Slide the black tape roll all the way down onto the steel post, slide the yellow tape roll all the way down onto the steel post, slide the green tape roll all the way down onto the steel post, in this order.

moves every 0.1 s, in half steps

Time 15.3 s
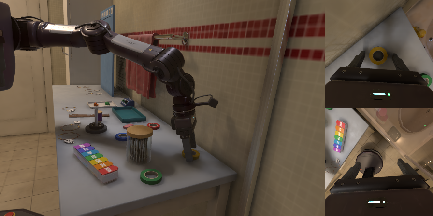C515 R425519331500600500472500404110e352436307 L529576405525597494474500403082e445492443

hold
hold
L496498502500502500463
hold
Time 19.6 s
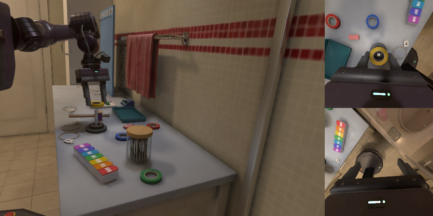C515 R425519331500600500472500404110e353436307 L444552444519597482432500427053e409483526

hold
L498502499
L497520501
L496540499
L498554499
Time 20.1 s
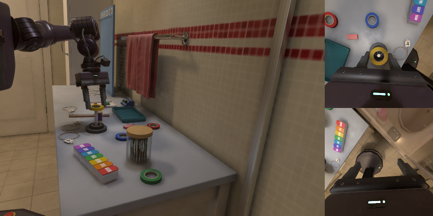C515 R425519331500600500472500404110e353436307 L443557444518597482432500427053e410484526

L498560499e508510498
L497554501e506506499
L497542501
L497528501
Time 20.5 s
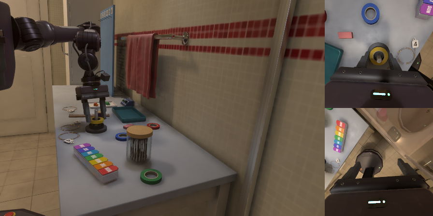C515 R425519331500600500472500404110e353436307 L443568444518597482432500427053e411486525

L497516501
L498506499
hold
hold
L498500499500500500528
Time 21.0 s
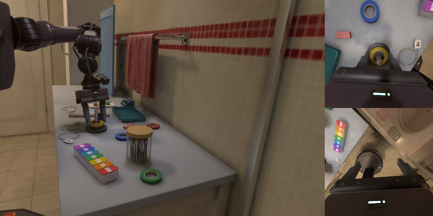C515 R425519331500600500472500404110e353436307 L443571444519597482432500427053e412487525

hold
hold
hold
hold
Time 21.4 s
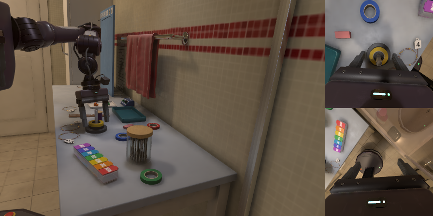C515 R425519331500600500472500404110e353436307 L443571444519597482432500427081e412487525

hold
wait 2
L499498502
hold
L498484499
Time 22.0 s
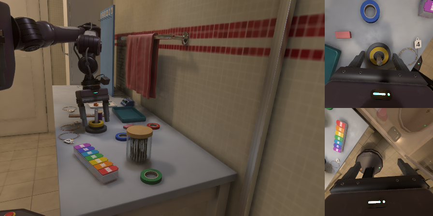C515 R425519331500600500472500404110e353436307 L443571444519597482432500427081e411487525

L499462497
L509438487
L520422470502500501500
L537428448503502502500
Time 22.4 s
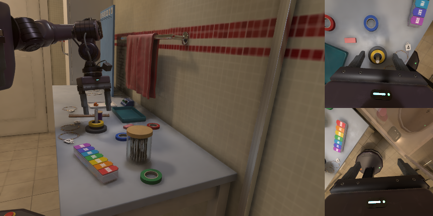C515 R425519332500600500472500404110e353436307 L447556439519597483432500427081e414482523

L552450429504500505500
L560470418
L562482414503500502500e565456407
L562486414503502502500e557462401
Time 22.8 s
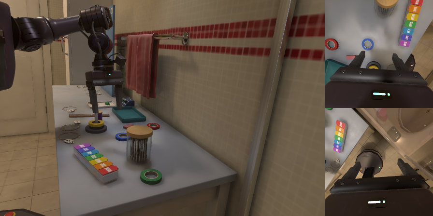C515 R426519331500600500472500404110e353436307 L459551423516598485432500427081e429470504

L564486415e548474400
L564488415502500501500e542484398
L564488415502500504500e535488394
L564488415
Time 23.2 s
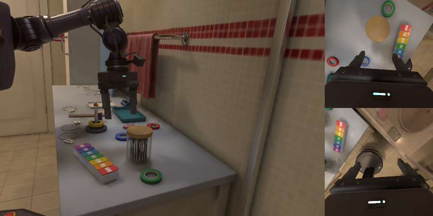C515 R425519331500600500472500404110e353436307 L476548402512598488431499427081e439465481

L564486415502500501500
L563486417503500502500
L566488417
L564502420502500501500
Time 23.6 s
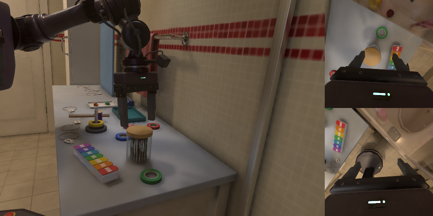C515 R425519331500600500472500404110e353436307 L488546385510599489431499427081e442466455

L559524426503498502500e479532356
L547548440
L530572462503500499500
L516580487
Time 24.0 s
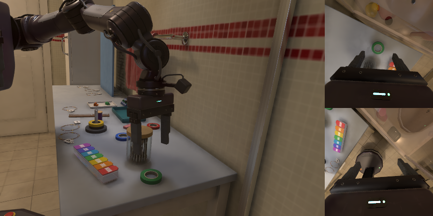C515 R425519331500600500472500404110e353436307 L498556371508599492432500427081e437477429

L507566500500502500500
L501542506500500500500
hold
L497502505
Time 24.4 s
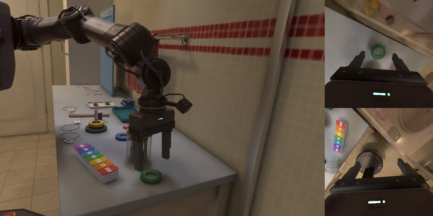C515 R425519331500600500472500404110e353436307 L500566370508599492431500427081e437484425

hold
hold
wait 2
L498498506
hold
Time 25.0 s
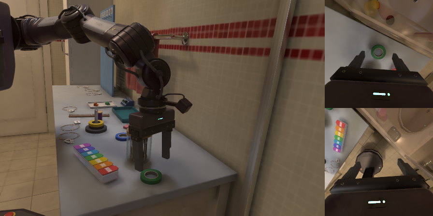C515 R425519331500600500472500404110e353436307 L500566370508599492431500427081e437484425

hold
L497500505
hold
L497502505
L494516506
L491534506
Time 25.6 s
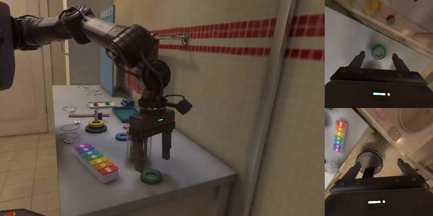C515 R425519331500600500472500404110e353436307 L500568371508599492431500427081e438485426

L492538504
L493532503
L496522502
L495516504
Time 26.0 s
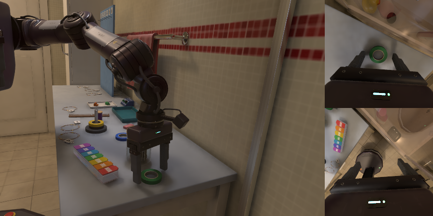C515 R425519331500600500472500404110e353436307 L499575371508599492431500427081e438489426

hold
hold
L498498503
L498498503500500500464
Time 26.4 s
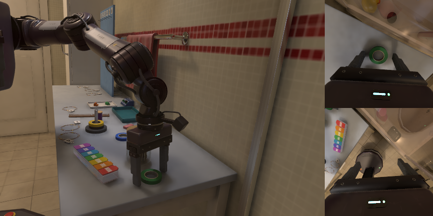C515 R425519331500600500472500404110e353436307 L499576371508599492431500427081e438489426

hold
hold
hold
hold
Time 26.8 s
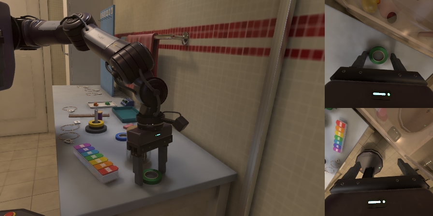C515 R425519331500600500472500404110e353436307 L499576371508599493431500427070e438489426

hold
hold
hold
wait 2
L497478505
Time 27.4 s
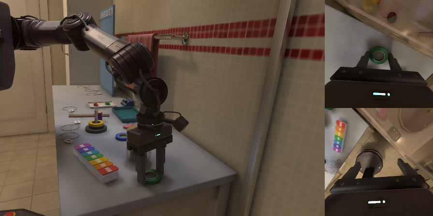C515 R425519331500600500472500404110e353436307 L499576371508599493431500427054e438489426

L497452505
L497424505
L490408508
L480404523e500432529
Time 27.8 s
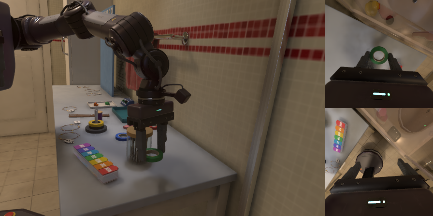C515 R425519331500600500472500404110e353436307 L498559371508599492431500427054e438480428

L469414542
L454442565
L439468580
L433488585
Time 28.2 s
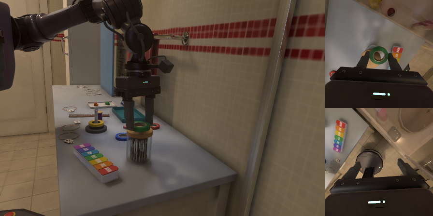C515 R425519331500600500472500404110e353436307 L488547386509599492431500427054e441467450

L433500585502500501500e502486605
L433508585e495490598
L433508585e489496596
L433506585
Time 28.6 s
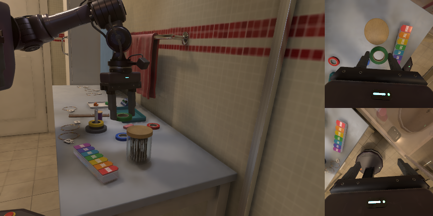C515 R425519331500600500472500404110e353436307 L473549404509599493431501427054e440464474

L435506586e474496589
L435506586e466490583
L434508583e463498581
L434508583
